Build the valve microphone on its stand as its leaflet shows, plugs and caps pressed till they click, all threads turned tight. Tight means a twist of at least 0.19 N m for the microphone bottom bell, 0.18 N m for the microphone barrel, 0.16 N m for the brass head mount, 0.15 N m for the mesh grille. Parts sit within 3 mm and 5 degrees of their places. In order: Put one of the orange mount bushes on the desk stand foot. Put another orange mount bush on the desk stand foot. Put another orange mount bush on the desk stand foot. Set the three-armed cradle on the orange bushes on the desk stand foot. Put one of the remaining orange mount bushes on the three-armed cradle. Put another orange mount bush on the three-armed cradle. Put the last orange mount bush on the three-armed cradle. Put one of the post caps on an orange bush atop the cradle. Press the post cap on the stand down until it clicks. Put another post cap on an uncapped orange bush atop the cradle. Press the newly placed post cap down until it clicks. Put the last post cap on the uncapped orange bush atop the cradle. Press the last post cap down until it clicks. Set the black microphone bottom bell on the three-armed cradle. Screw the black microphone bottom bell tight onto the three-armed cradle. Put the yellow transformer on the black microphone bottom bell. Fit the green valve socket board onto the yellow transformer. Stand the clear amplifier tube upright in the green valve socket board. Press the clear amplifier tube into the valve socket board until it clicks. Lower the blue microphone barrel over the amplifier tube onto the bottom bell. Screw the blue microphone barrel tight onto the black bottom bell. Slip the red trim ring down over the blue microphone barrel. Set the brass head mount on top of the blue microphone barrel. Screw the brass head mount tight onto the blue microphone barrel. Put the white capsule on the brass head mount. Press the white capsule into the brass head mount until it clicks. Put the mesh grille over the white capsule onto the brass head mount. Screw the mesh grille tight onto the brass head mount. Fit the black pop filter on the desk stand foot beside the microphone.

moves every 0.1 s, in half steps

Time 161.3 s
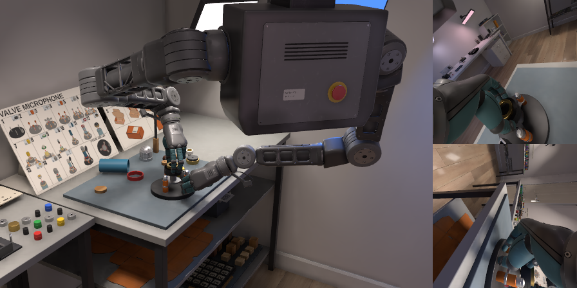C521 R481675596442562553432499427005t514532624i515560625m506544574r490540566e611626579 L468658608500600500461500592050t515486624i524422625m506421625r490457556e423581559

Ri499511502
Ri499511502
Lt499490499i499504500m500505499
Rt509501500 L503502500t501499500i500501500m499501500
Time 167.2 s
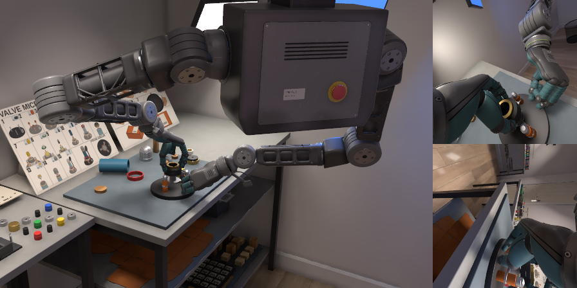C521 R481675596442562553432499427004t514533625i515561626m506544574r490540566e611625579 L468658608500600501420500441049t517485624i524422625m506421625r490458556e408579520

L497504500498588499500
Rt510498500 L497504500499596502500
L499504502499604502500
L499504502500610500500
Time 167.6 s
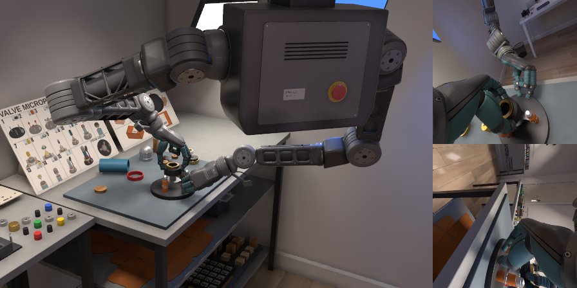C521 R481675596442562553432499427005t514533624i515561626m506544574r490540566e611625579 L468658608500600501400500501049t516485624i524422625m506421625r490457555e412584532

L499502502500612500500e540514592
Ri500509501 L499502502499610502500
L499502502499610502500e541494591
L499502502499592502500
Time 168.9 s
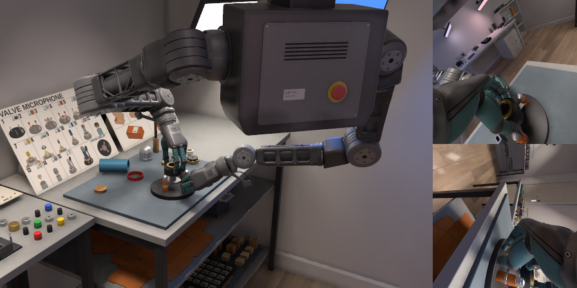C521 R481675596442562553432499427004t514533624i515561625m506544574r490540566e611626579 L468658608500600500438500578056t515488624i524418626m506417625r490457555e422585553

Rt509498501 L501502498502414501500m500495500r500502506e466496441
Ri500507502 L498500496502396501500t500502500m500499500r500503507
L500500497501392498500i500500499r500502506
L500500497501392498500i500501500r500501505
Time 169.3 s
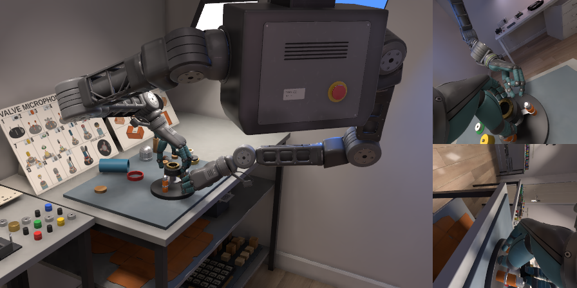C521 R481675596442562553432499427004t514533624i515561626m506544574r490540566e611625579 L468658608499600500402499518061t515491624i523415625m506415625r490460563e415584539

L500500497500394500500e465474418
L500500497500398500500
L501500498501404498500
L502500497503412500500
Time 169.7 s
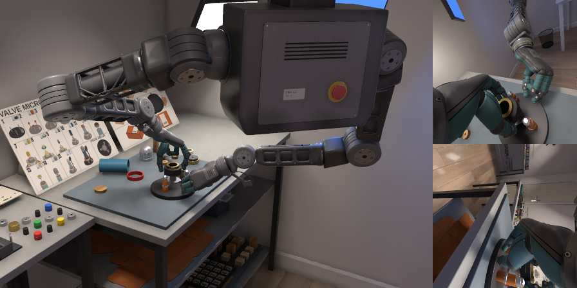C521 R481675596442562553432499427004t514533624i515561626m506544574r490540566e611625579 L468658608499600500413499450061t515491624i523416626m506415625r490460566e409579524

L502498497503418500500e494494454
Rt508498501 L504498498500422500500e505520452
L504500498500422500500e516544450
L503502500500420500500e528562451
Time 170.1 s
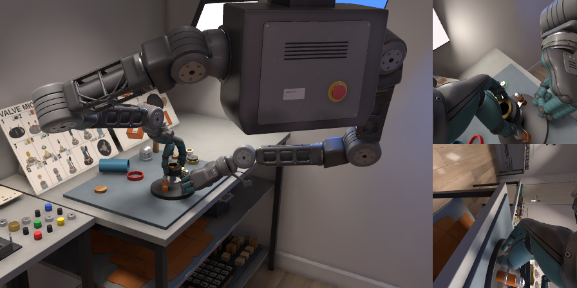C521 R481675596442562553432499427004t514533625i515561626m506544574r490540566e611625579 L468658608500600500452500412061t515491624i523416626m506415625r490460566e409582515

L500502500500414500500
Rt508497501 L499500502502406501500
L499498502502398501500
L499500502502392501500
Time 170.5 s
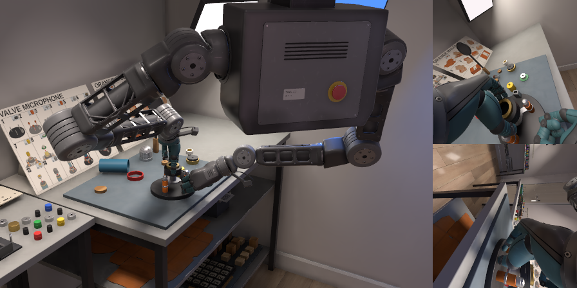C521 R481675596442562553432499427004t514533625i515561626m506544574r490540566e611625579 L468658608501600500517500401061t515491624i523416626m506415625r490460566e417596509

L499500502500392503500
L500500500499392502500
L500500500499392502500
L500502500498392503500e604574557
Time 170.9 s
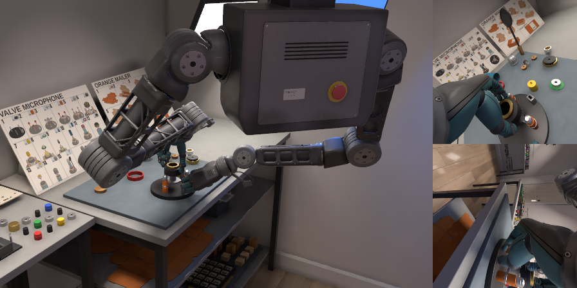C521 R481675596442562553432499427004t514533625i515561626m506544574r490540566e611625579 L468658608501600501580500440061t515491624i523416626m506415625r490460566e435615514

Rt507497500 L503502500498410503500
Ri500507501 L503500500499448502500
hold
hold
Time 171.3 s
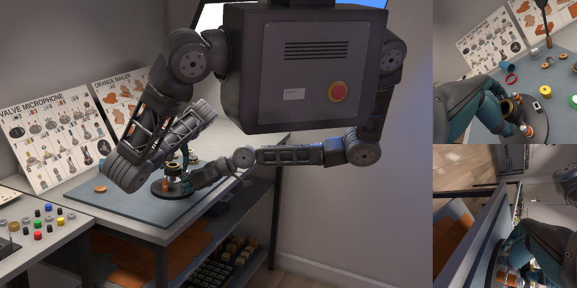C521 R481675596442562553432499427005t514532624i515561625m506544574r490540566e611625579 L468658608500600501595500469061t515491624i523416626m506415625r490460566e447622520

hold
Rt507498501
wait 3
Lt500495500i500504500m500505500
Ri500507502 L501500498
Li500504500m500505500
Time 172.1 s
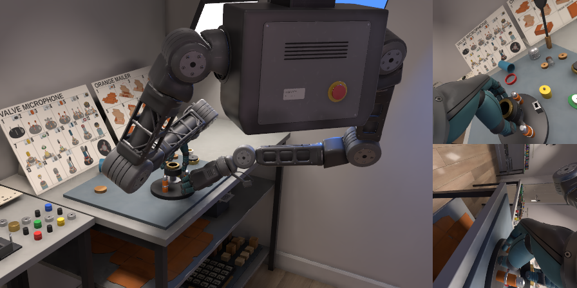C521 R481675596442562553432499427005t514533624i515561625m506544574r490540566e611625579 L468658608500600501595500469055t515488625i523418626m506419625r490460566e447622520

Lt500501500i500505500m500499500
Rt507498501i500507502 Lt500495500i500502500m500503500
Lt500488499i500505500m500506499r500499498
Lt501482498i500508499m500509498r500500497
Li499509499r500500497
L500502497498516499500t500483497i499511498m500511498r500500497
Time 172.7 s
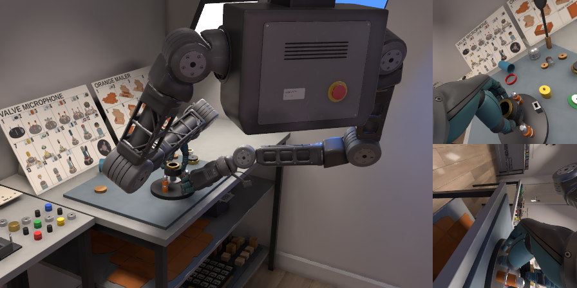C521 R481675596442562553432499427005t514533624i515561626m506544574r490540566e611625579 L468658608500600501595500469051t516485625i524420626m506420625r490460563e447622521

L500502497498554499500r500500497
Rt506498501 L500502497500590500500r500500497e409446455
L498504496500606500500t500482497i499509499r500499497
L498504496498610499500
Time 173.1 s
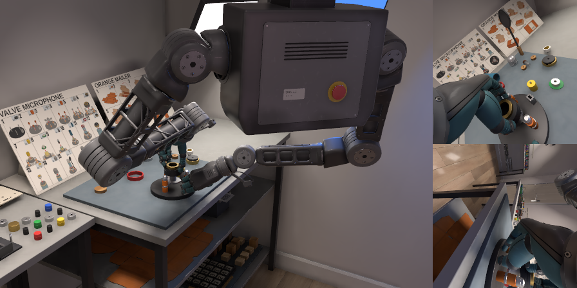C521 R481675596442562553432499427004t514533624i515561626m506544574r490540566e611625579 L468658608499600501567501426050t515486624i524422625m506421625r490459559e433613513

L501502496498610499500i499508499m500509498r500499498
L498502496500608497500
L498504496498604496500r500499498
Ri500507501 L497504498498598496500
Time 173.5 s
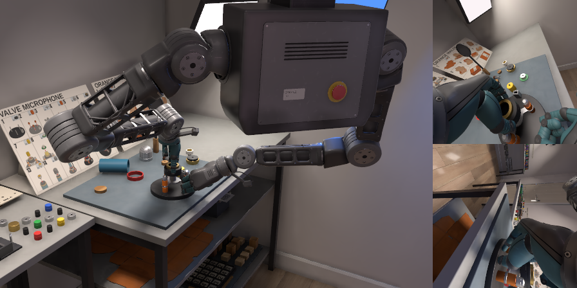C521 R481675596442562553432499427004t514533625i515561626m506544574r490540566e611625579 L468658608499600500497500400050t515486624i524422625m506421625r490458557e416595509

L497504498498590499500
L497504498498584499500e466436537
L497504498498580499500e471438551
L493504500498578499500e482454553
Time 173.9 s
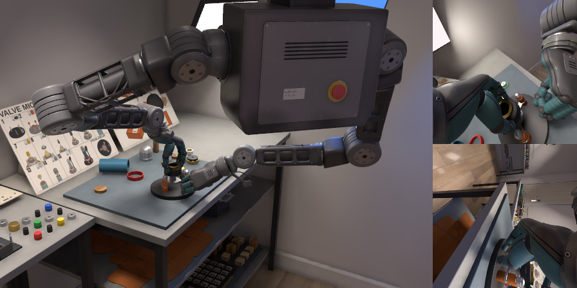C521 R481675596442562553432499427004t514533624i515561625m506544574r490540566e611625578 L468658608500600500441500420050t515486624i524422625m506421625r490458556e409582515

L494504501498576499500
L497504500498580499500
Rt506497501 L497504500500588500500
L497502500499596502500
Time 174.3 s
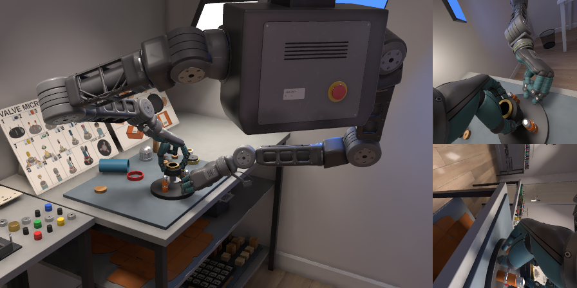C521 R481675596442562553432499427004t514533624i515561625m506544574r490540566e611625578 L468658608500600501407500464050t516486624i524422625m506421625r490458556e410581524

L499502502499602502500
L499502502499608502500
L499502502499610502500e538516594
Ri500506502 L500502500499610502500
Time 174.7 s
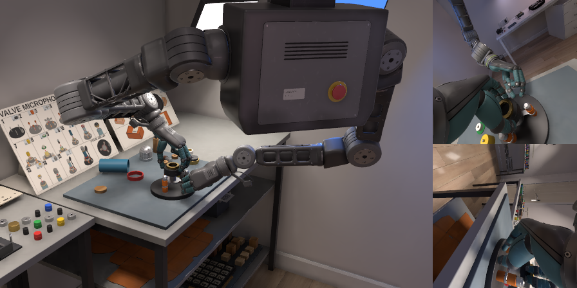C521 R481675596442562553432499427004t514533624i515561625m506544574r490540566e611626578 L468658608500600501406500535050t516486624i524422625m506421625r490458556e416586540

L500502500499610502500e541498591
Rt505497501 L500502500499598502500t498482497m501509498r500499500
Ri500506501 L500502500499560502500
L500502500499524502500
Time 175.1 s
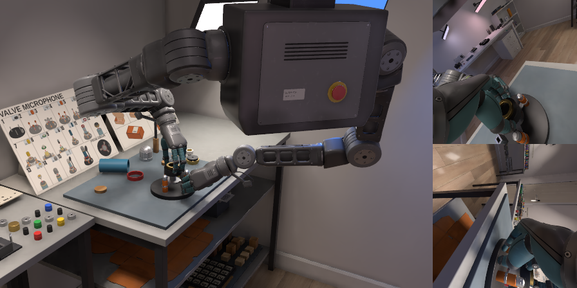C521 R481675596442562553432499427004t514533625i515561626m506544574r490540566e611626578 L468658608501600500445500584050t516486624i524422625m506421625r490457556e422585553

L500502500
Rt505497500
hold
hold
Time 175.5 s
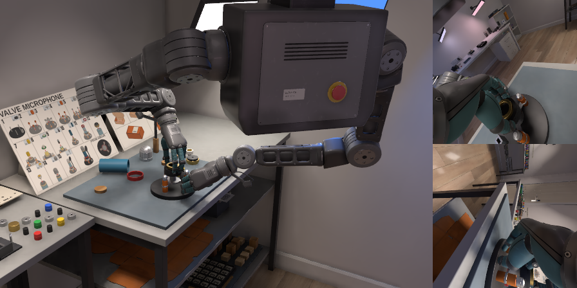C521 R481675596442562553432499427005t514532624i515561625m506544574r490540566e611626578 L467658608500600500447500585049t515486624i524422625m506421625r490457556e423585554

hold
Lt500488499i499505500m500506499
Rt505498501 L503502500502496501500t500497500i500501500m500501500
L503502500502490501500t500502500i500499500m500499500
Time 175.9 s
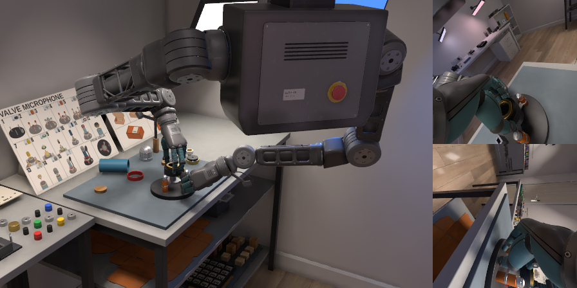C521 R481675596442562553432499427005t514532624i515561625m506544574r490540566e611626579 L468658608500600500446500584051t515486624i524422625m506420625r490457556e422585554

L501502498500476500500t500503500i500496500m500497500e491496489
L501502498499446502500t500505500i500494500m500494500r500501501
L501502498500414503500i500494500m500494500r500502505
L501502496500398500500i500497500m500497500r500503506
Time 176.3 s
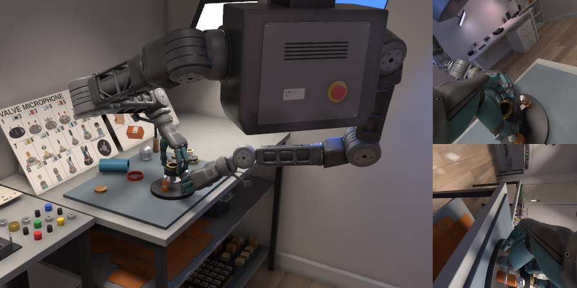C521 R481675596442562553432499427005t514533624i515561625m506544574r490540566e611625579 L468658608499600500420499561061t515491624i524416625m506415625r490458558e419585547

L501500496501394498500r500502506e459488414
L500500497500392500500m500501500r500501505
L501498498500394500500
Rt505498501 L502500497500400500500t500499500r500500502
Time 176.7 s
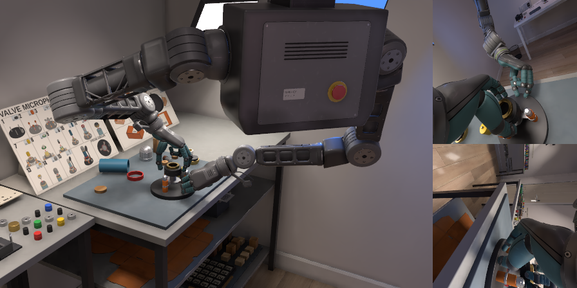C521 R481675596442562553432499427005t514533624i515561625m506544574r490540566e611625579 L468658607499600499400499490063t515492624i524415625m506414625r490460565e411582530

L502500497503406500500r500500501
L501500498503414500500
L504500498500420500500
Ri500506502 L506500499500424500500e503514458
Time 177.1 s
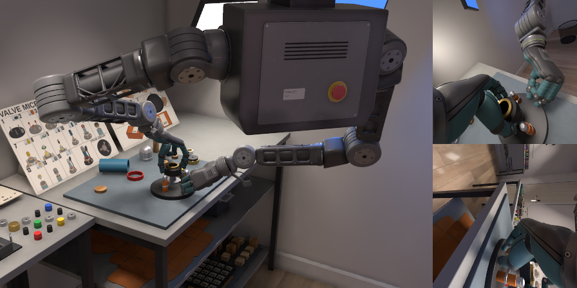C521 R481675596442562553432499427005t514533624i515561625m506544574r490540566e611625579 L468658607499600500425499434062t515492624i524415625m506415625r490460566e408578520

L506500499501422498500e516544450
L501502498500420500500e528564447
L500502500500414500500
L499500502502406501500
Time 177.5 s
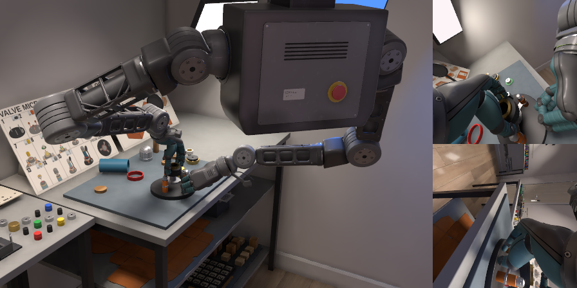C521 R481675596442562553432499427005t514533624i515561626m506544574r490540566e611625579 L469658607500600499471499404062t515491624i524415625m506415625r490460566e413589510

L500500503500398503500
L500500503500392503500
Rt506499501 L500500503500392503500
L497500500499392502500
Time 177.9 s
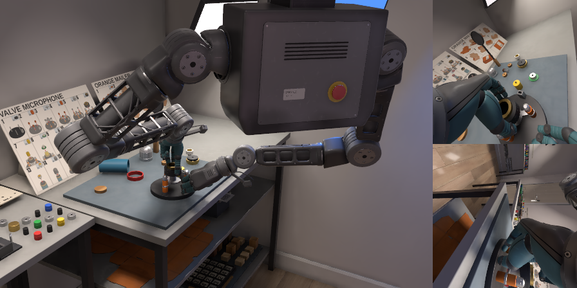C521 R481675596442562553432499427004t514533624i515560626m506544574r490540566e611625579 L468658608500600501542500409062t515491624i524415625m506415625r490460566e425606510

L497500500499392502500
L500502500499392502500e605574553
L503502500499404502500
Ri501506501 L503500500498442503500
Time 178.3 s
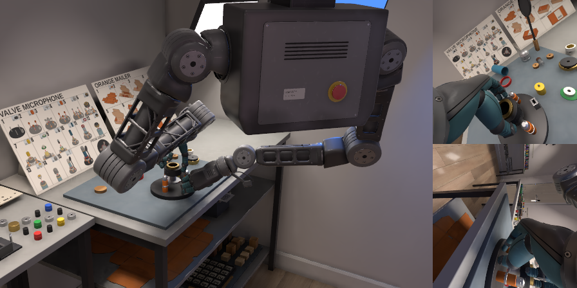C521 R481675596442562553432499427004t514533625i515561626m506544574r490540566e611625579 L468658608501600501592500461062t515491624i524415625m506415625r490460566e445621518

hold
hold
hold
Lt500495500i500506500m500505500
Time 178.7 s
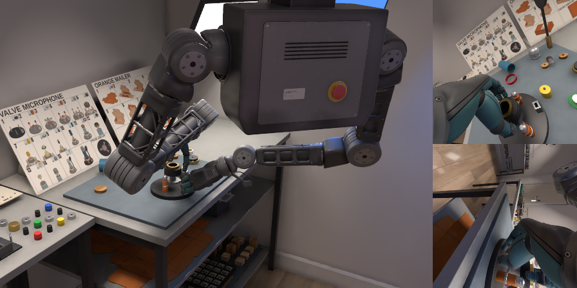C521 R481675596442562553432499427004t514534625i515561626m506544574r490540566e611625578 L468658608499600500595501469062t515491624i524415625m506415625r490460566e448622520

hold
Li500505500m500505500
Lt500496500i500499500m500499500
Rt505497500 Lt500499500i499501500m500501500
Lt501493499i499505500m500504499r500500499
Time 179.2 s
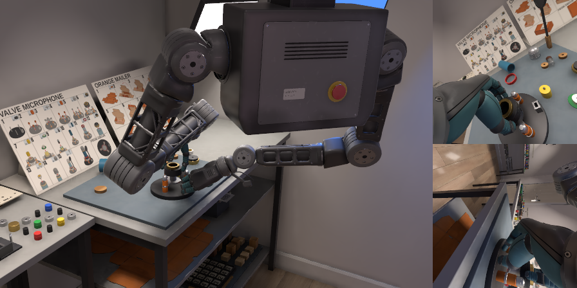C521 R481675596442562553432499427004t514533624i515561625m506544574r490540566e611625578 L468658608499600500595501469054t515487625i524419625m506417625r490460566e448622520

Ri501505501 Lt501487498i499509499m500509498r500500497
Lt501484498i499510499m500509498
L500502497501512498500t501483498i499510499m500510499r500500497
L500502497500550497500r500500497
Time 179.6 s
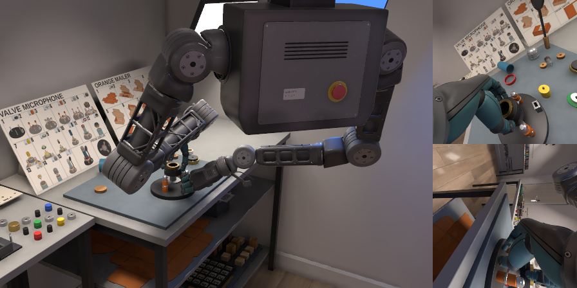C521 R481675596442562553432499427005t514533624i515561625m506544574r490540566e611625579 L468658608500600501593501463051t515485624i523421625m506419625r490460562e447622520

Rt505498501 L500502497498588499500e411448456
L500504497498606499500t501483497m500509498r500500497
L500504497498608499500
Ri501505502 L501504496500608497500t501482497m500508498r500499497
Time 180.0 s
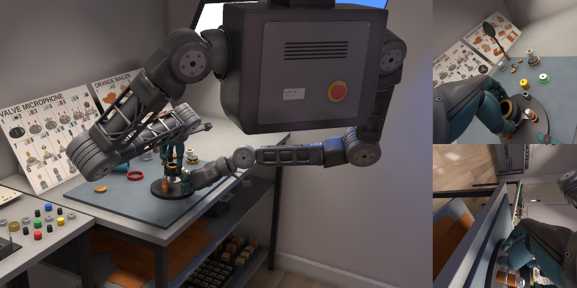C521 R481675596442562553432499427005t514533624i515561625m506544574r490540566e611625579 L468658608499600500545501411050t515486624i523421625m506420625r490460559e429610511

L501504496500608497500e412400479
L499504494500606497500
L498504496498600499500t500482497r500499499
L500504497498590499500
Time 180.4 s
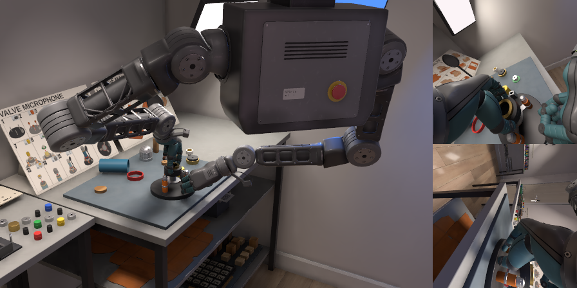C521 R481675596442562553432499427005t514532624i515560625m506544574r490540566e611625579 L468658608499600501475500403050t515486624i523421625m506420625r490458557e414591509

L498504499498580499500
Rt506499501 L497504498498576499500i500508499r500499499
L497504498498574499500
L498504499498574499500
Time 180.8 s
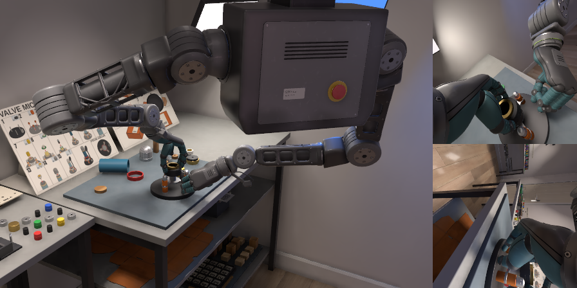C521 R481675596442562553432499427004t514533624i515561626m506544574r490540566e611625579 L468658608499600501429500429050t515486624i524421625m506420625r490457556e410583515

L498504499498578499500
L498504499497590500500
L498504499497600500500
L500504500497606500500
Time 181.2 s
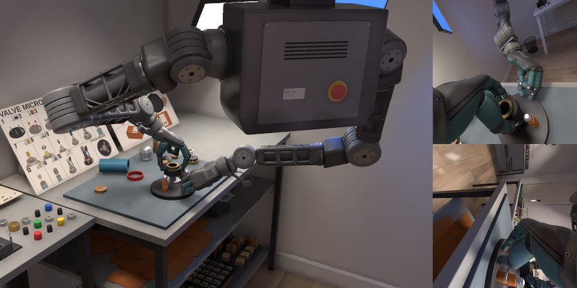C521 R481675596442562553432499427004t514533625i515561626m506544574r490540566e611625579 L468658608500600501401500485050t515486624i524421625m506420625r490457556e412586525

L500504500500610500500e530520588
Ri501506501 L500502500499610502500
L498502499499610502500
L501502498499610502500e539498590
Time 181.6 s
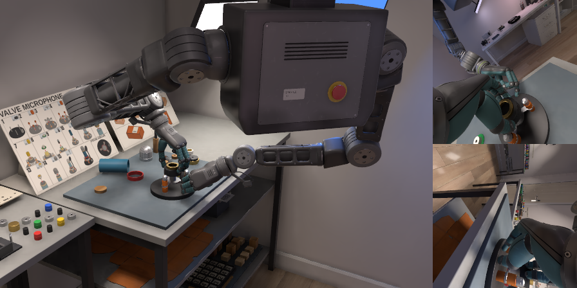C521 R481675596442562553432499427004t514533624i515561625m506544574r490540566e611626578 L468658608501600501418500557050t515486624i524422625m506420625r490457556e419590542

L500502497499602502500
L500502497499564502500
L500502497499526502500
hold
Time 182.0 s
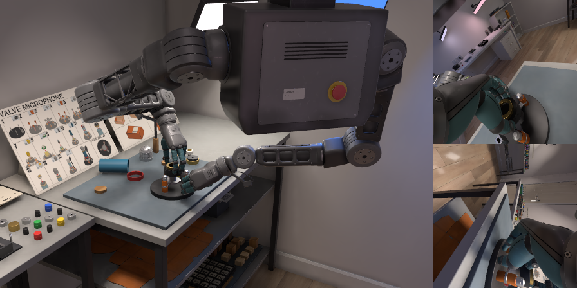C521 R481675596442562553432499427004t514534624i515562625m506544574r490540566e611625578 L467658608501600501445500584050t515486624i524422625m506420625r490457556e423589552

hold
Ri501504502 L500502497499498502500t500488499i499506500m500506499
L500502497499496502500t500496500i500502500m500502500
L501502498500490500500t500501500i500499500m500499500
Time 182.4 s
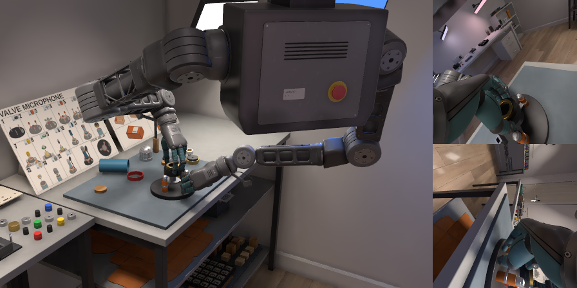C521 R481675596442562553432499427004t514533625i515560626m506544574r490540566e611625579 L467658608500600500444500583052t514487624i524421625m506420625r490457556e424589552

Rt505498500 L501504498500478500500t500503500i500496500m500496500
L501502498502450501500t501505500i500494500m500494500r500500501
L501502496502422501500t501505500i500494500m500494500r500502505e468496445
Ri501506501 L501500496500406500500t501503500i500497500m500498500r500501505
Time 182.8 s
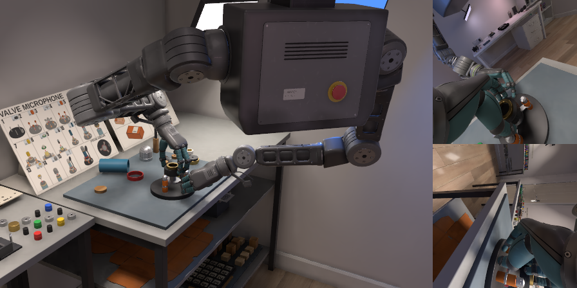C521 R481675596442562553432498427005t514532624i515560626m506544574r490540566e611625579 L468659607499600500416499554063t515492624i524415625m506413625r490459559e420589546

L500500497500402500500t500501500r500501505
L501500498501402498500t500499500r500501505
L501500498501404498500r500501505
L502500501501404498500e471474427
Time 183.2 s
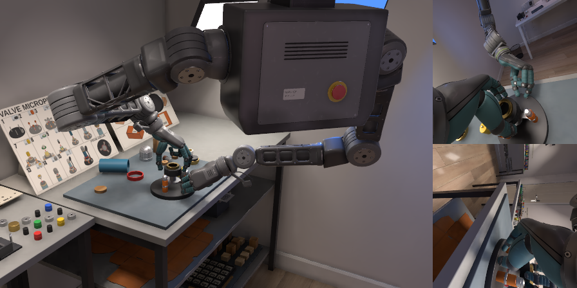C521 R481675596442562553432499427005t514532624i515561625m506544574r490540566e611625579 L468658608500600500401500489063t515492624i524415625m506414625r490460565e413587530

L502500501502404501500
L501500498502408501500m501501500
Rt506499501 L504502498500416500500e491490451
L503500500501438498500
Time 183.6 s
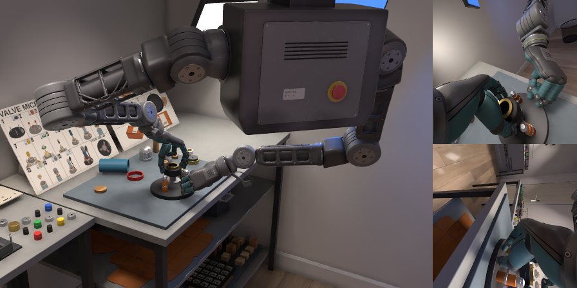C521 R481675596442562553432499427005t514533624i515561625m506544574r490540566e611625579 L468659608499600500426499433062t515492624i524415625m507415625r490460566e410582519

L503500500501470498500
Rt506499501
L500500500
Lt500499500i500502500m500501500
Lt500495500i500505500m500505500
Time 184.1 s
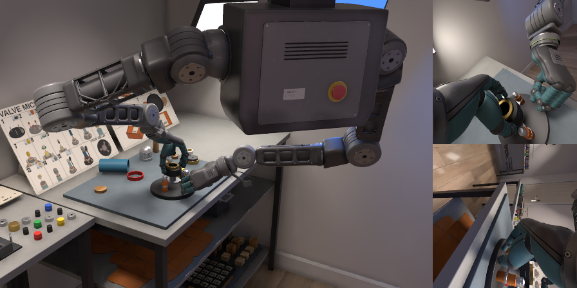C521 R481675596442562553432499427004t514533625i515561626m506544574r490540566e611625579 L468658608500600500431500428061t515491624i524416625m507415625r490460566e409582517

Ri501505501 Li500505500
Lt500495500i500505500m500505500
Lt500501500i500505500m500505500
Lt500501500i499500500m499500500
Lt501487499i499505500m499505499r500500499
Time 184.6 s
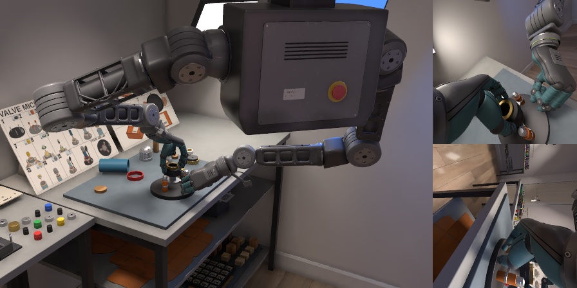C521 R481675596442562553432499427004t514534624i515562625m506544574r490540566e611626578 L468658608500600500430500428055t515490624i524421625m506420625r490460566e409582517

Rt506497500i501504501 Lt502473496i499510499m500510498r500500497
Lt502467493i499515498m500515496
Ri501504501 L500502497500520500500r500500497
L500504497500550500500t502468492i498517497m499517495r500500497
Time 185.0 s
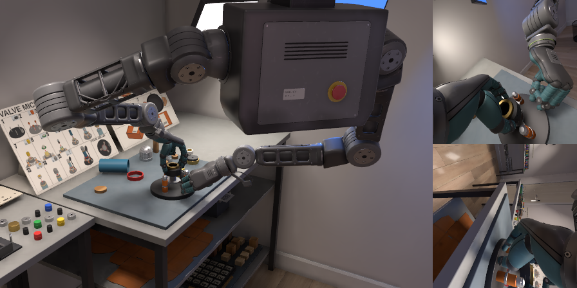C521 R481675596442562553432499427005t514532624i515561625m506544574r490540566e611625579 L468658608500600501424500435049t516485624i524422625m506422625r490460562e409582517

L498504499498574499500
L501504498497586500500m500517496r500500497
L501504498499592502500t500468492i498517497
L501504498500594500500t497468492r500499497
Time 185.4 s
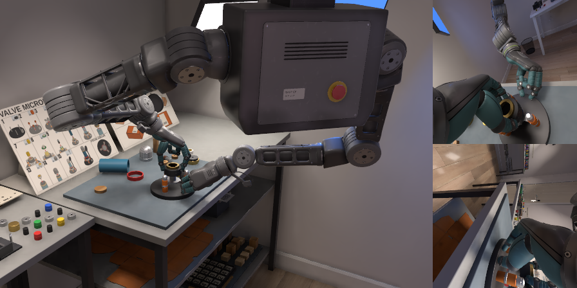C521 R481675596442562553432499427005t514532624i515561625m506544574r490540566e611625579 L468658608500600501401500488048t521486625i523422625m505424625r490460559e412586526

Rt506499501 L501504496498594499500
Ri501504502 L501504496497592500500t493467491m501514496r500499498
L499504494498578503500t488467491r500499499
L498504496498546503500t482468491i500516497r500499499
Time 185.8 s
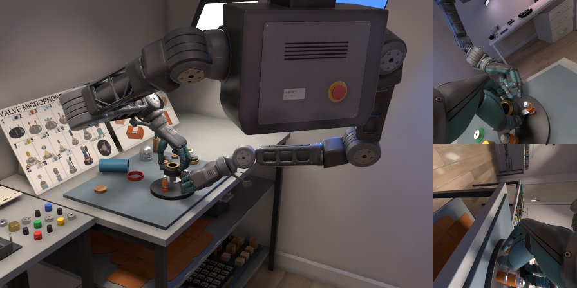C521 R481675596442562553432499427005t514532624i515560626m506544574r490540566e611625579 L468658607500600500409500541044t529483624i522423625m504424624r490458556e418589539

Rt506499501 Lt479469491m502514496r500499499
L501504506502506501500t478470491i500514497m502514497
hold
hold
Ri501506501 Lt487477495i499509499m501512498
